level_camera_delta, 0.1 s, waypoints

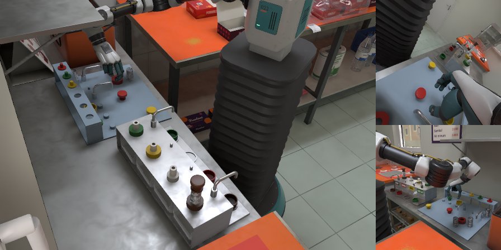R -244 903 1297, 1 100 -1, 72 -1 -70, 43, tips 15 18 125, 24 76 126, 7 76 126, -10 41 66, -22 39 59. Base. Camera 1834, 5 67 74, 100 -7 0

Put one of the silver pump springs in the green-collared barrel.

R485512554501504500500t500500500r500500500l500500500 B500499500
